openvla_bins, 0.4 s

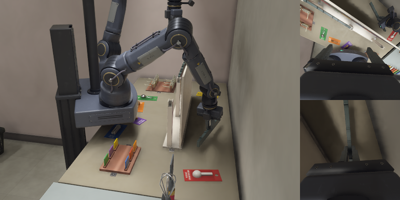R 290 129 1329, 14 80 58, 86 20 -48, 11. L 119 -331 1375, 0 92 40, 21 39 -90, 110. Base. Camera 717, 0 -92 -40

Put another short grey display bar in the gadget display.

124 59 99 117 127 118 0 128 128 128 128 128 128 255 128 128 128
